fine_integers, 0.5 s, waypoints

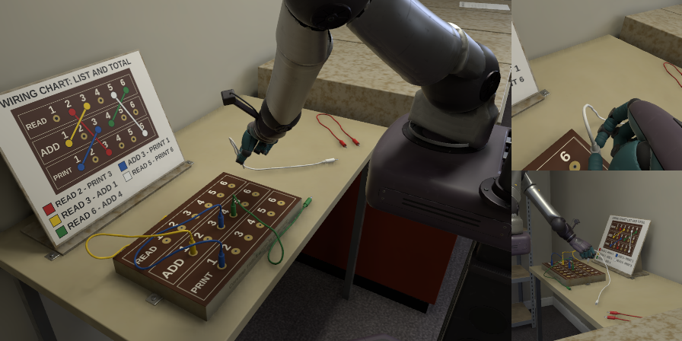R 478 27 122, 40 17 -90, 38 -92 0, 1, tips 18 36 106, 19 58 108, 7 45 63, -10 43 56, -22 42 51. Base. Camera 4 734 612, 44 -73 -52, -85 -52 0
47752,2728,12169,-29223,-5845,-6720,62,1807,3570,10595,1896,5796,10813,670,4469,6291,-1007,4336,5575,-2185,4190,5114,0,0,0

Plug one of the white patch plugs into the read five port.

48924,6568,8279,-26036,-8830,-9671,57,1974,5186,9695,2102,4294,9820,672,4443,6300,-1022,4365,5553,-2123,4107,5152,-1,-7,0
